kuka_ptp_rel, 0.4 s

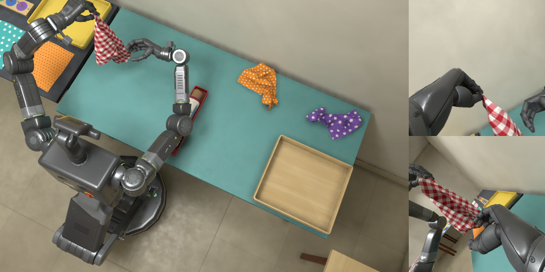R joints 86 11 -39 54 126 -79 25, 555 44 317, -75 66 -9, 66 75 0, 45, tips 15 17 124, 21 77 125, 4 77 125, -13 78 122, -28 80 109. L joints 126 38 -56 89 68 -80 43, 559 156 522, 55 -26 -80, -80 11 -59, 0, tips 15 -41 125, 22 -51 126, 4 -47 125, -12 -47 121, -28 -49 109. Torso joints 185. Base. Camera -3 -558 1626, 26 11 -96, 42 -91 1

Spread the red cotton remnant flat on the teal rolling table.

R: PTP_REL {A1 1.99, A2 -3.12, A3 0.28, A4 -6.48, A5 0.97, A6 -3.46, A7 -2.78}
R: GRIP(44.6)
